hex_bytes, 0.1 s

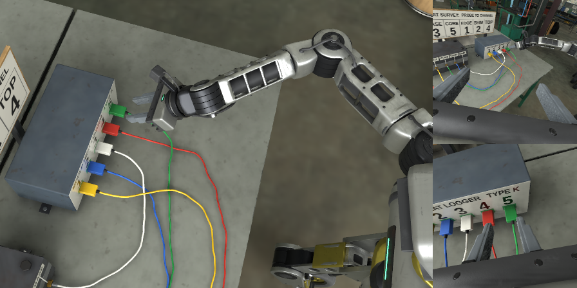R -72 1003 529, -73 66 17, 23 0 97, 39. L 177 735 -93, -45 33 83, 88 -1 48, 110. Camera 1108, 10 91 41, 99 -11 0

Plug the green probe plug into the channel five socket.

7E87C573F800800800A62800800800800800800000
